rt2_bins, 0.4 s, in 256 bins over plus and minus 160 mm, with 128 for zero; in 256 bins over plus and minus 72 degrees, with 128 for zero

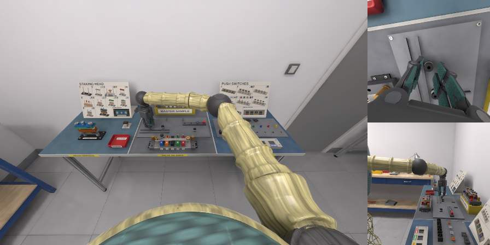R 855 128 48, 1 -1 -100, 82 -57 1, 33. Head -10 42. Camera 133 -14 686, 73 -13 -67, -17 -99 0

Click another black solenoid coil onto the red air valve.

0 128 127 114 128 128 128 181 128 128
